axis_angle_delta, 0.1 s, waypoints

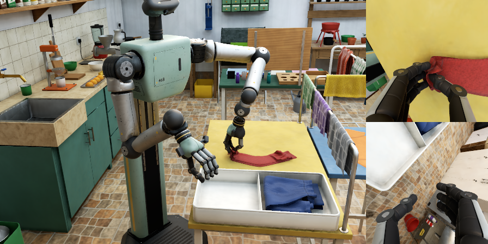R 579 -263 222, 66 0 -75, 75 0 66, 40, tips 0 -30 145, 23 28 147, 0 28 147, -23 28 147. L 304 256 42, -22 -5 -97, 95 20 -22, 4, tips 0 12 145, 23 -2 145, 0 -9 148, -23 -2 146. Base. Camera 1299 -1078 869, -66 65 -37, 71 70 -4

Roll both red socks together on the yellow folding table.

right position: 0.0 -0.1 0.0; rotation: 1.00 0.08 0.00 0.1; gripper: 4.0; thumb: 0.0 0.0 0.0; index: 0.0 0.0 0.0; middle: 0.0 0.0 0.0; ring: 0.0 0.0 0.0
left position: 1.5 0.4 0.6; rotation: -0.23 0.97 -0.03 11.5; gripper: 0.0; thumb: 0.0 -1.0 -0.4; index: 0.0 0.2 -0.1; middle: 0.0 0.9 -0.3; ring: 0.0 0.2 -0.1
base: 0.0 0.0 0.0
